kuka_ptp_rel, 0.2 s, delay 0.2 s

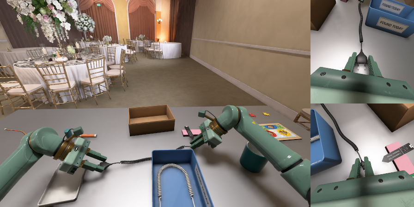R joints 63 35 -40 77 -127 99 -84, 607 -194 34, 13 58 -80, 98 -20 1, 13. L joints 44 40 -25 94 -117 100 -90, 522 183 40, 4 -78 -63, -100 -6 0, 34. Torso joints 263. Base. Camera 190 -4 475, 88 -4 -48, -5 -100 0

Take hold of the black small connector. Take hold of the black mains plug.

R: PTP_REL {A1 2.67, A2 -0.93, A3 1.50, A4 2.89, A5 -1.92, A6 0.45, A7 8.05}
R: GRIP(0.5)
L: PTP_REL {A1 3.44, A2 -2.16, A3 1.71, A4 3.47, A5 -5.34, A6 0.81, A7 11.10}
L: GRIP(0.2)
